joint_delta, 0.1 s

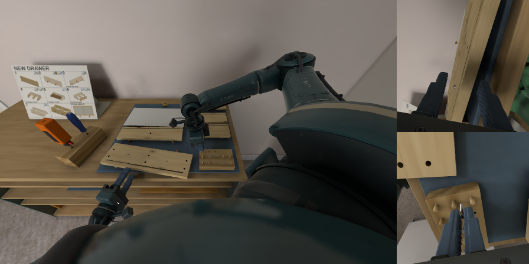R joints 92 62 -111 120 -97 83 9, 352 -283 97, -11 -13 -99, 77 -64 0, 6. L joints 52 36 -107 96 -81 -37 50, 460 -2 45, 64 -76 -8, -6 5 -100, 41. Torso joints 468. Base. Head -40 46. Camera 91 -52 547, 53 -45 -72, -64 -77 0

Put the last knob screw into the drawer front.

R487402526454524503549494 L500500500500499500501500 B500500500
